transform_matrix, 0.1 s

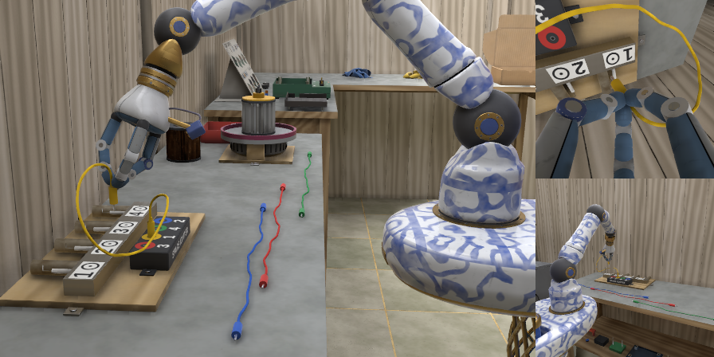R 662 185 177, 34 34 -88, 51 71 48, 0, tips 0 -7 145, 8 3 146, -8 3 146. Base. Camera 353 1152 441, 7 -96 -26, -100 -8 0
matrix: -0.788 0.513 0.340 0.662 0.612 0.713 0.342 0.185 -0.068 0.478 -0.876 0.177; gripper: 0.000; thumb: 0.000 -0.007 0.145; index: 0.008 0.003 0.146; middle: -0.008 0.003 0.146
base: 0.000 0.000 0.000

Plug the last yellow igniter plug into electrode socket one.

matrix: -0.766 0.541 0.347 0.692 0.643 0.650 0.406 0.203 -0.005 0.534 -0.845 0.143; thumb: 0.000 -0.001 0.142; index: -0.003 -0.002 0.139; middle: 0.003 -0.002 0.140
